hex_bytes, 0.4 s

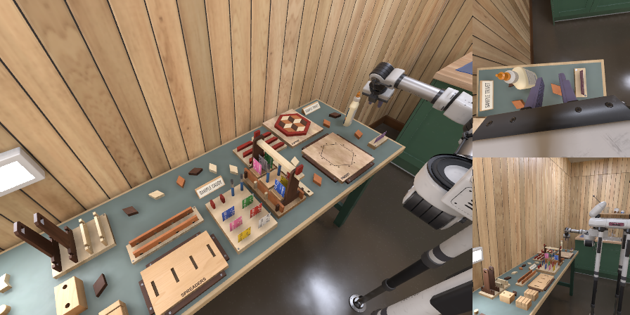R 635 619 927, 39 85 37, 69 0 -72, 30. Base. Camera 809, -3 72 69, 100 4 0

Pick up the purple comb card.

6DE9FF9667AC4C08CBB9C800800800
